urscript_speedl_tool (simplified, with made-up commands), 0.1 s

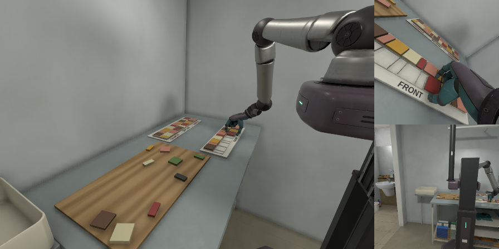R 276 380 919, -14 99 7, -87 -16 47, 33, tips 15 14 124, 15 78 126, 7 45 63, -10 43 56, -22 42 50. Base. Camera 1212, 1 35 94, 100 -2 0

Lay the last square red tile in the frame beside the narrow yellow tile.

speedl(in_tool([0.017, 0.020, -0.060, 0.00, 0.01, -0.04]), a=5)
rq_move(146)
set_thumb([0.000, 0.010, 0.000])
set_index([0.000, 0.000, 0.000])
set_middle([0.000, 0.003, 0.010])
set_ring([0.000, -0.003, 0.019])
set_little([0.005, -0.002, 0.013])
set_base([0.000, 0.000, 0.00])
